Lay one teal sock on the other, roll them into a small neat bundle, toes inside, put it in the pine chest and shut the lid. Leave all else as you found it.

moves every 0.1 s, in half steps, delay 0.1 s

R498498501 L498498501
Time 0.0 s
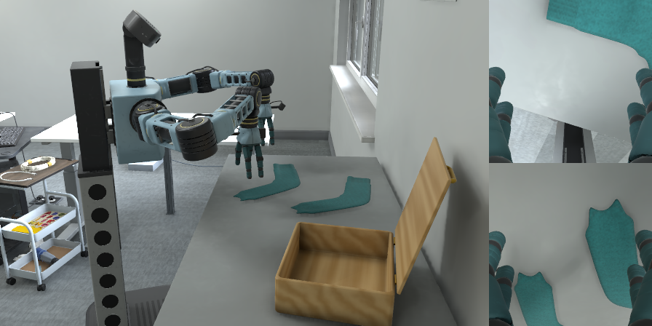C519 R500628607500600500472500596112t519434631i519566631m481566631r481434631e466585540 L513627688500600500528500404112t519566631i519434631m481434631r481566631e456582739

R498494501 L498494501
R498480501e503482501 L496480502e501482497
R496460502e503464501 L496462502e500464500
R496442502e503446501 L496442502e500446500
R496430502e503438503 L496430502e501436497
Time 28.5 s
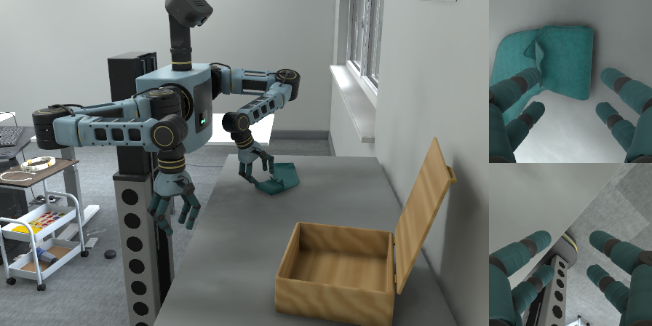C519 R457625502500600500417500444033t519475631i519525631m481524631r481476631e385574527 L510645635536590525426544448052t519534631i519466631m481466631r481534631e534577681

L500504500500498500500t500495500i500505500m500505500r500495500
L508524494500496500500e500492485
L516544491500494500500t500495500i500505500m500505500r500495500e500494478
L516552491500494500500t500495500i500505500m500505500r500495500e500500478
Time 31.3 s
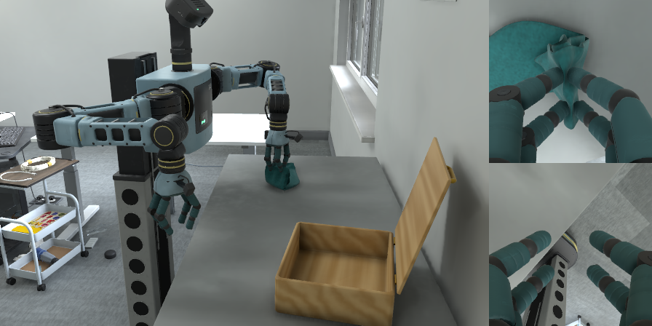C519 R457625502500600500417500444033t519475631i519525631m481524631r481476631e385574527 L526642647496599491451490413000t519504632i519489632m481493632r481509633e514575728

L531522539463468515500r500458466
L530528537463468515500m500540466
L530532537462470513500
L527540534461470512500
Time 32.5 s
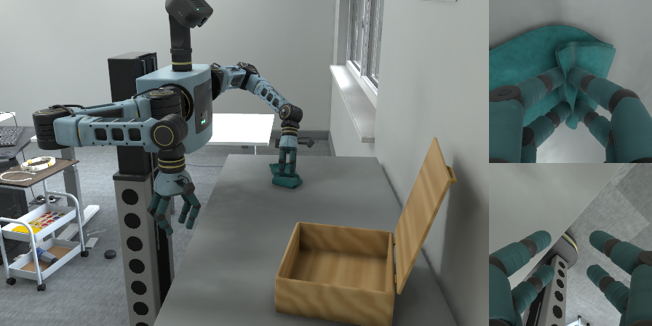C519 R457625502500600500417500444033t519475631i519525631m481524631r481476631e385574527 L534652656491587451484450415000t519504632i519489632m481494632r481510633e496578741

L500492506502500499500t500496494i500516490m500512490r500484489
L502474514514500497500t500522499i500486499m500481499r500515498
L501454519528500495500t500531500i500474500m500470500r500526499
L498446512540504492500t500533500i500469500m500467500r500531499
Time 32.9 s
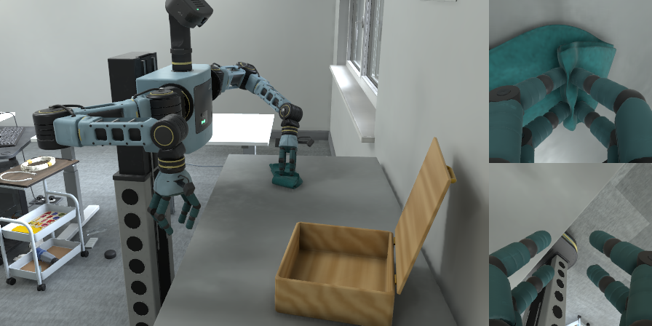C519 R457625502500600500417500444033t519475631i519525631m481524631r481476631e385574527 L534651657491587452484451414002t519508630i519490630m481492630r481511631e496577741

L493446499546508490500t500519500i500479500m500478500r500521500
L489456483547514487500t500506500i500492500m500491500r500508500
L486464471546518485500t500499500i500499500m500499500r500501500e579484450
L483472464546520485500r500499500
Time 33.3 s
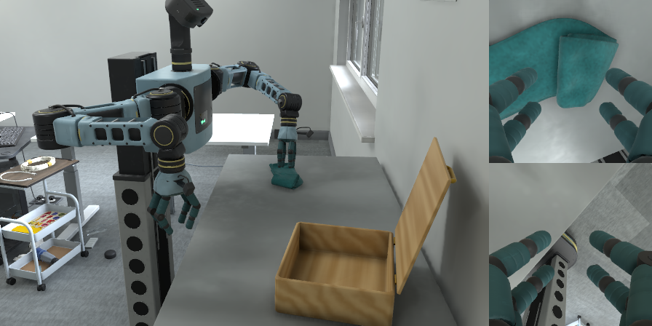C519 R457625502500600500417500444033t519475631i519525631m481524631r481476631e385574527 L534643658494596472479471407060t519539631i519462631m481462631r481538631e500576739

L480480461546520485500i500501500
L478490463545522484500
L477500466543526482500
L475508471540528481500
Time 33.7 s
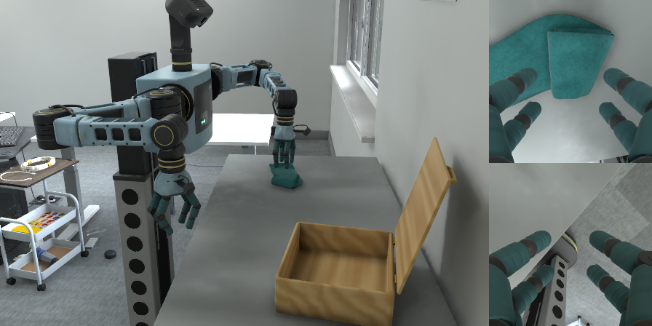C519 R457625502500600500417500444033t519475631i519525631m481524631r481476631e385574527 L531640652501600499466500406058t519537631i519463631m481463631r481537631e517573725

L476512473539530480500
L475516476538530478500
L475520476538530478500
L475522476537530478500
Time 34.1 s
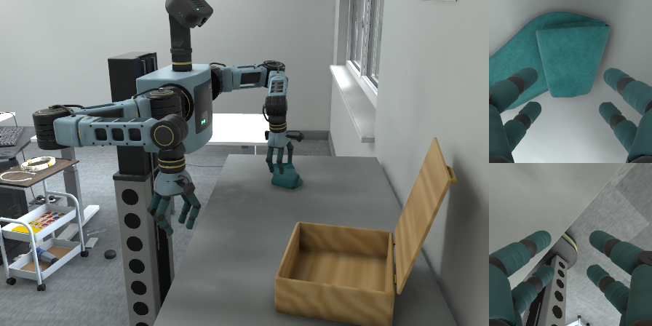C519 R457625502500600500417500444033t519475631i519525631m481524631r481476631e385574527 L528641649511598517455520413058t519537631i519463631m481463631r481537631e525573714

L476522478535528479500
L482518483526522485500
L488510492
hold
